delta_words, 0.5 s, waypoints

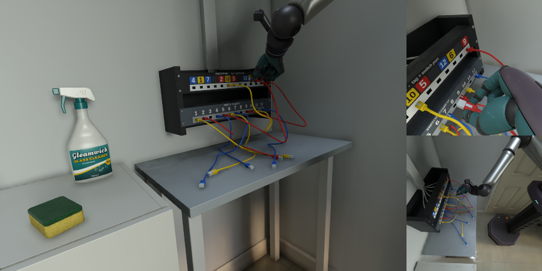R 189 -28 801, -54 67 51, 70 2 71, 0, tips 18 37 124, 16 59 125, 6 45 63, -10 43 56, -22 41 51. Base. Camera 1031, -2 20 98, 100 8 0

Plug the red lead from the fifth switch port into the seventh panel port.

R left 34 up 3 away 51 tipnear 7 cw 15 tipright 5 open 1t500530486i507468483m500500500r500500500l500500500 B500500500
